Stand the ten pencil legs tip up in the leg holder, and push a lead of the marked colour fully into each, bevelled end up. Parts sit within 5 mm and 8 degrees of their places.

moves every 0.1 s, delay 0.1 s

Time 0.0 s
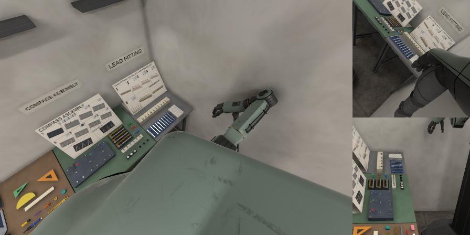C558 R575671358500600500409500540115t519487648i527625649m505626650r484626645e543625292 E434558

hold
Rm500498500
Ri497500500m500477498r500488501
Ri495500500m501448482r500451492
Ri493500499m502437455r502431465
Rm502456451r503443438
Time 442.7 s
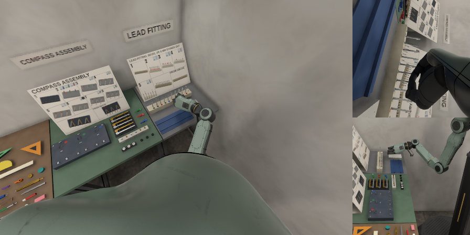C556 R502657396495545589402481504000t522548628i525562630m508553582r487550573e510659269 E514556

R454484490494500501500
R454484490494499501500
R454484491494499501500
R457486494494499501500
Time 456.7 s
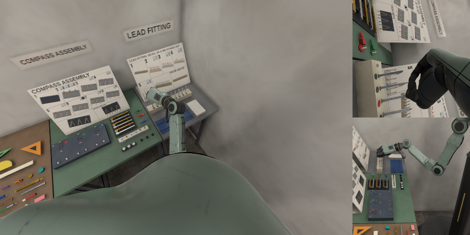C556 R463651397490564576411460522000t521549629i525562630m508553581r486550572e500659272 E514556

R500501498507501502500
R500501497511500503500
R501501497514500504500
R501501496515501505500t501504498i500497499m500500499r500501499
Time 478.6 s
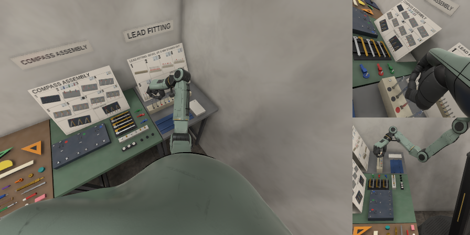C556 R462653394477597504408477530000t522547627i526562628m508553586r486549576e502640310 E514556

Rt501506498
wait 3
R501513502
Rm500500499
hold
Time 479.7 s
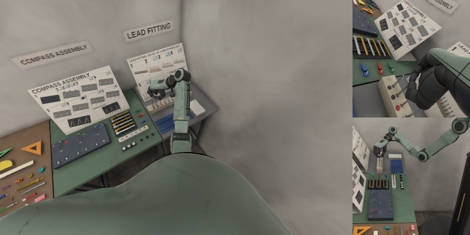C556 R462653395477597504408477531000t522548627i526562628m508553584r486549575e502640310 E514556

R498504500t501508497i501494499r500500499
R497503500
R496502499t501508497i501493498m500500499
Rt502509496i501493497
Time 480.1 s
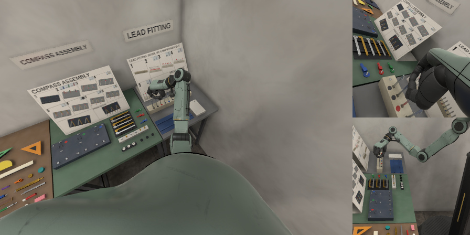C556 R462653394477597504408477531000t522548628i526561629m509553584r486549574e502640309 E514556

R497503500t502510495r500501499
R498505500i501492496m500500499
R498507501t502511495
R498509501i502491495r500500499
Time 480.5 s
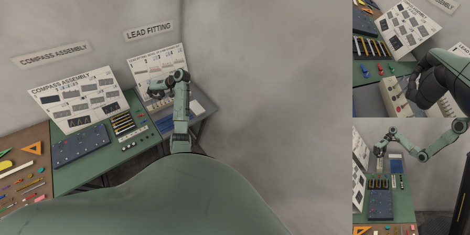C556 R461653394477597504408477531000t522548628i526561629m509553582r486550573e502640309 E514556

R498510501t502512494m500500499
R499512501t502513494i502490495
R499513501r500500499
R498513501m500500499
R498514501i502489495
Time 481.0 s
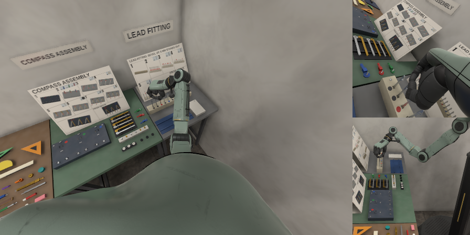C556 R461654394477597504408477530000t522548627i526561628m509553581r486550572e502640310 E514556

R499514502
R501514502
R501514502
R501514503
R502514503t503514494i502488495
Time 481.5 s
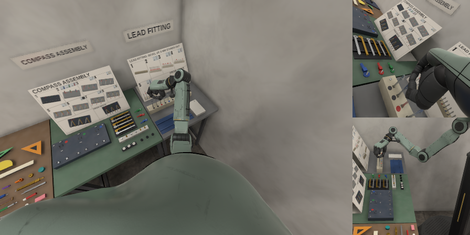C556 R462654395477597504408477530000t522548627i526562628m509553581r486550572e502640310 E514556

Ri502488494m500500499r500500499
Rt503515493i502487494
R500514502
Rt503516492
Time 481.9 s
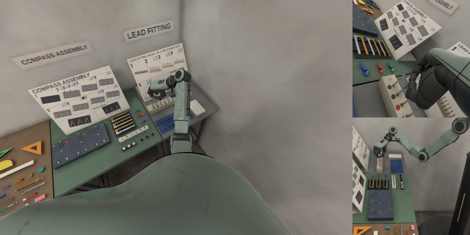C556 R463654395477597504408477530000t522548627i526562628m509553580r486550571e503640310 E514556

Ri502486493m500501499r500501499
Rt503517492i502485493
R498508501t503517491i502485492
R497504500i503484492m500500499
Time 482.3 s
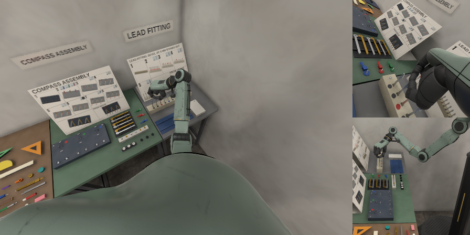C556 R463654395477597504408477530000t522549627i526562628m509554579r486551570e503640310 E514556

R496503500t503518490i503484491
R496503500i503484490r500500499
R496503500t504520488i504484489m500500499
Ri504483489
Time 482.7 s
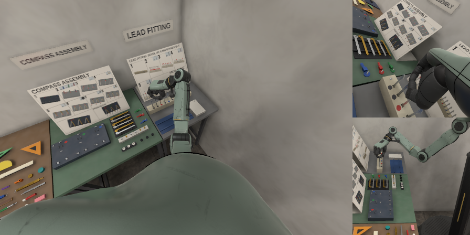C556 R462654394477597504408477531000t522548628i526561629m509553578r486551569e502640309 E514556

R498505501t504521488
R498507501t504521487i504482488r500501499
R498509501m500500499
R498510501t504522486i504481487
R499511501
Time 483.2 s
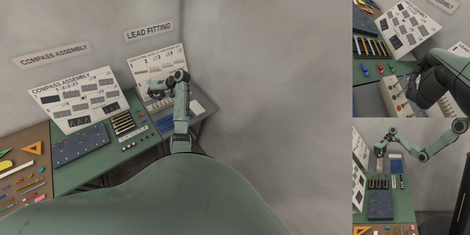C556 R462654394477597504408477531000t522548627i526561629m509554577r486552568e502640309 E514556

Rr500500499
R498512501m500501499
hold
R499512501
hold
R500512502
R501512502
R501512503
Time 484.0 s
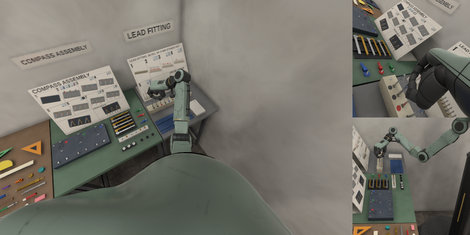C556 R462654395477597504408477530000t522549627i526561629m509554576r486552567e502640310 E514556

R501512503
hold
hold
hold
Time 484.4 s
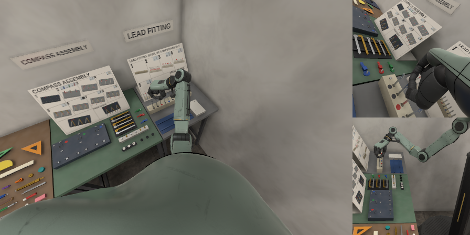C556 R463654395477597504408477530000t522549627i526561629m509554576r486552567e503640310 E514556

R499506501t504519490i503484490
R500499500t503515493i502487493
R502489497500500500500t502512495i501490495
R507480494502500500500t502510495i501491496
R517485495507500499500t502506496i500495497m499499503r500499503
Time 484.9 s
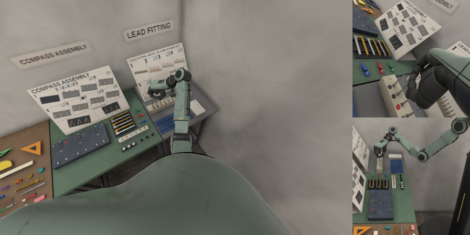C556 R463652393477597504408477531000t522549628i527561630m509554576r486552567e503640309 E514556

R527497500513500497500t501499499i496503500m499498509r500499506
R537508505519500496500t500495500i494509501m499500509r500496509
R544513508523500496500t500495501i497508501m500499509r500497508
R547514508524500495500t500496501m500500506r500499506
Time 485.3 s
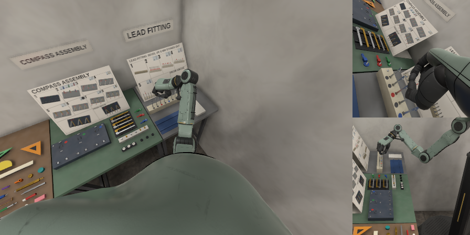C556 R474650394481596522407475526000t522547628i526565630m508553584r487549574e507643304 E514556

R547514507525500494500
R546514507525500495500
R546515508525500495500
R546516509525500494500
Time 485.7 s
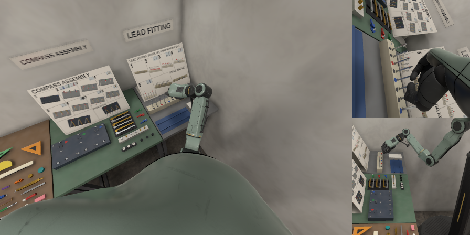C556 R495655399487582556405474516000t522543629i525570631m508553589r487548579e513650292 E514556

R546516508525501494500
R545515508524501495500
R543515507523500495500
R537517506522500495500
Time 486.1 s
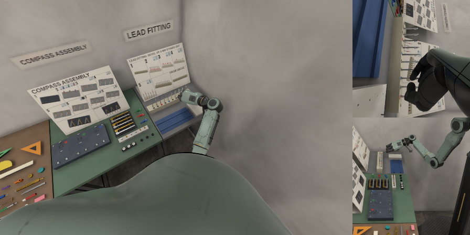C556 R516661404492556582403477507000t522543629i525570631m508553589r487548579e517654282 E514556

R530520505521501496500
R519520504517501497500
R508518501512501498500
R502511500506501499500
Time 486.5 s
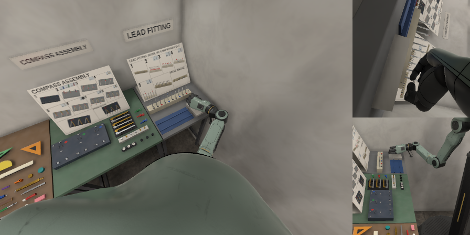C556 R529667407495529595402480501000t522543629i525570631m508553589r487548579e520654280 E514556

R500505500
R500500500500500499500
hold
hold
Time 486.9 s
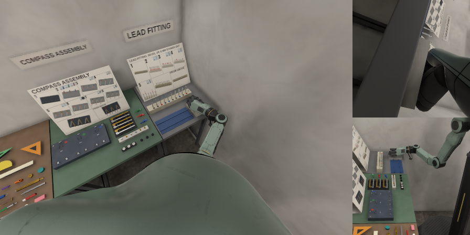C556 R530670407496524597402481500000t522543629i525570631m508553589r487548579e520654279 E514556

R499502500
R500505500
R500506500
R500506500
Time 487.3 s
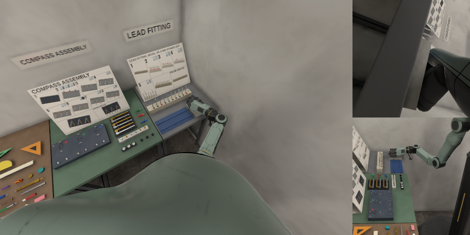C556 R530671407496524597402482500000t522543629i525570631m508553589r487548579e520654279 E514556

R500504500
R500502500
Rt501501500i500499500
Rt501505500i500496500
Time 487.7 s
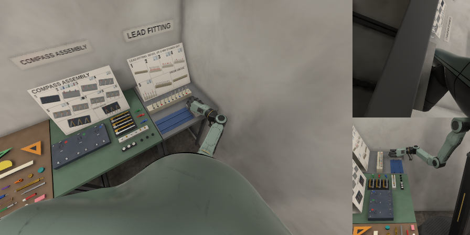C556 R530673407496524597402482500000t521543629i525570631m508553589r487548579e520654279 E514556

Rt501505500i500495500
Rt501505500i500495500
Rt501500499i500499499
Rt502502498i501497498m500500499r500500499
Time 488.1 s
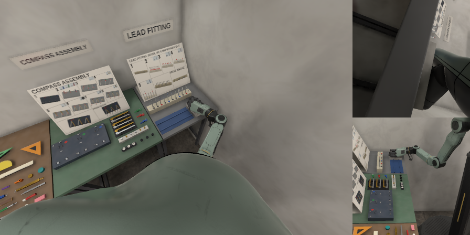C556 R530673407496524597402482500000t521548629i525565631m508553589r487548579e520654279 E514556

Rt502505497i501495497m500500496r500500496
Ri501495498
Rt502504499m500500496r500500496
Rt501503499i500499500m500500496r500500497
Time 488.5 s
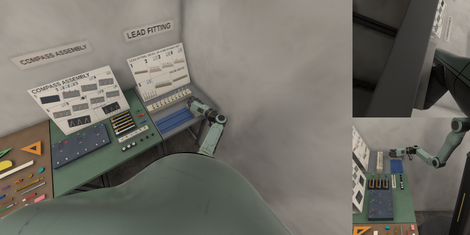C556 R530673407496524597402482500000t521549628i525563629m508553586r487548576e520654279 E514556

R499500500m500500496r500500497
R499497500i500498499m500500496r500501497
R499489499497500500500
R498481497494500501500r500501499
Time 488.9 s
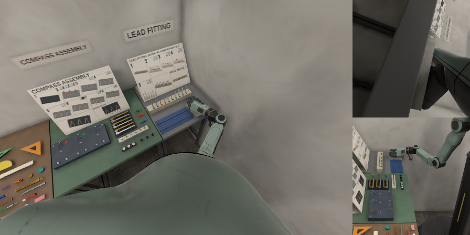C556 R530672407496525597402482500000t521549628i525563630m508553580r487549572e520654279 E514556

R497478496492500501500m500500499r500501499
R497480496491500501500t501502499i500499500r500501500
R499487498494500500500m500500501r500500501
R500495500498500500500
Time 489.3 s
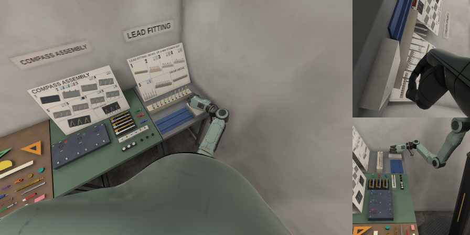C556 R529663405495536593402481503000t521549628i525563630m508553579r487550571e520654279 E514556

Rm500500502
R500500500r500500501
hold
R495499498499500500500
R488497496
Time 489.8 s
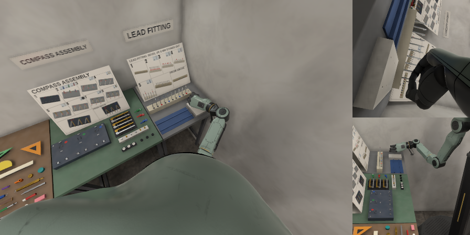C556 R529663405495537593402481503000t521549628i525563630m508553581r487550572e520654280 E514556

R476493493498500500500
R463490489496500500500
R454488486495500501500
R451487485495500501500
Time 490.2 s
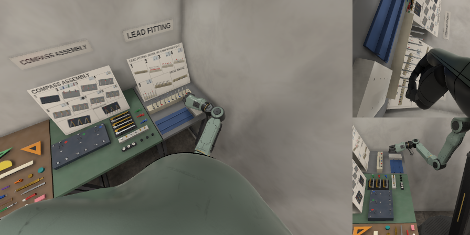C556 R518661402496541591402481504000t521549628i525563630m508553581r487550573e515656276 E514556

R451487485495499501500
R451487486495499501500
R451487486496499501500
R451487485496500500500
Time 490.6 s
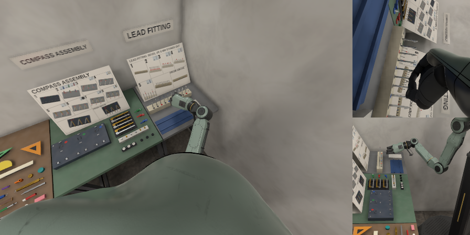C556 R497655395495548588402481505000t521549628i525563630m508553581r487550573e508659269 E514556

R451487485495500500500
R451487485495499501500
R453488487495499501500
R457490491495499501500
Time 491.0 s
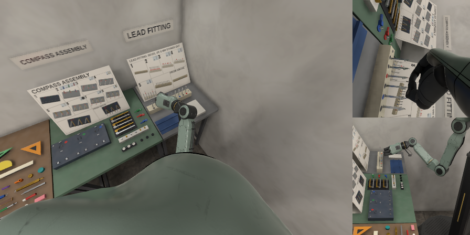C556 R475650389495554584402481507000t521549628i525563630m508553581r487550573e502660266 E514556

R463494503494499501500
R472501517493499501500
R482506519495499501500
R491509513497500501500t501503499m500500499r500500499
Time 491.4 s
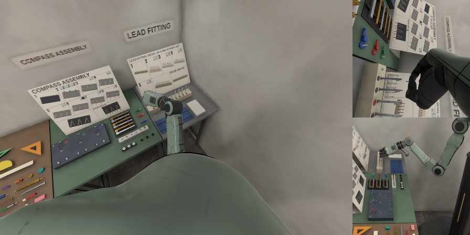C556 R459648390495562578402481509000t521549628i525563630m508553581r487550573e498659272 E514556

R497507505i500498499m500500498r500500498
hold
Rt501502499i500499500
Rm500500501r500500501
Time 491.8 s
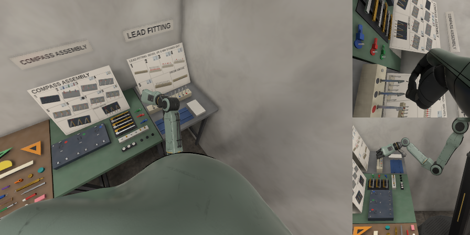C556 R456650393494564577402481509000t521549628i525563630m508553580r487550571e497658275 E514556

hold
Rm500500502
Rr500500501
R500501499
R500502499
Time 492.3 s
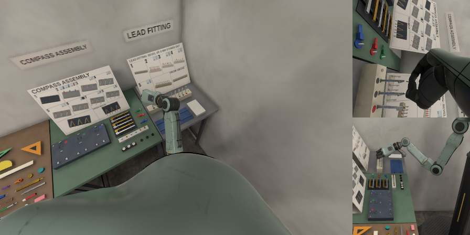C556 R456650393494564577402480509000t521549628i525563630m508553581r487550572e497658275 E514556

R500502499
R500502500
hold
R499501500
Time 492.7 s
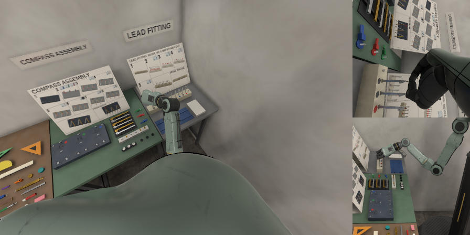C556 R456651393494564577402480509000t521549628i525563630m508553581r487550572e498658274 E514556

R499501501
R500501500501500500500
R500500499505500501500
R500500498509500501500
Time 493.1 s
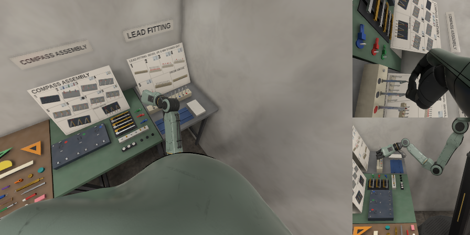C556 R456652393494563577402480509000t521549628i525563630m508553581r487550572e498658274 E514556

R500501497513500502500
R500501497517500503500i500499499
R501501496518501503500
R501501496518501503500t501503499i500498499m500500499r500500499
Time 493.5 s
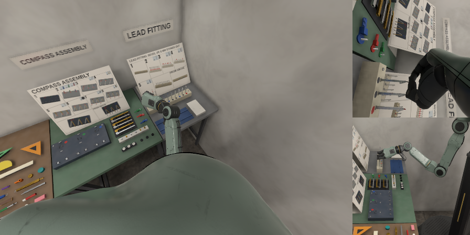C556 R456651392492548588403476505000t521549628i525563630m508553581r487550572e498660265 E514556

R501502496518501502500m500500498r500500498
R501502497517501502500
R501502497516500502500t501503498i501497498
R501503497514500502500
